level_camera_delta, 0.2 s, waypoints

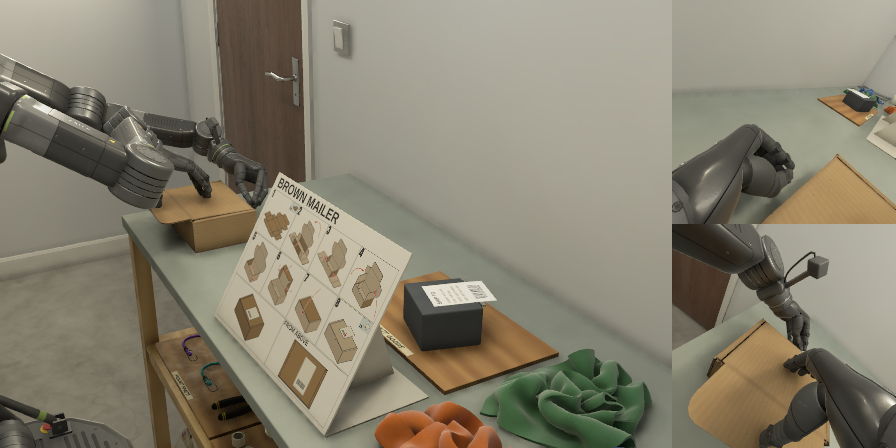R -369 658 1712, 4 100 3, 85 -5 53, 95, tips 15 -6 124, 21 103 125, 4 104 126, -12 105 121, -28 103 103. L -209 689 1773, 10 62 -78, -99 0 -12, 0, tips 15 -42 123, 22 -51 126, 4 -49 125, -13 -51 122, -28 -53 109. Base. Camera 1571, 0 39 92, 100 1 0

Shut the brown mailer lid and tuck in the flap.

R501502499500500500501t500500500i500502499m500500500r500500500l500500500 L499500500500499500501t500498500i499503499m501501499r500500500l500500500 B500500500
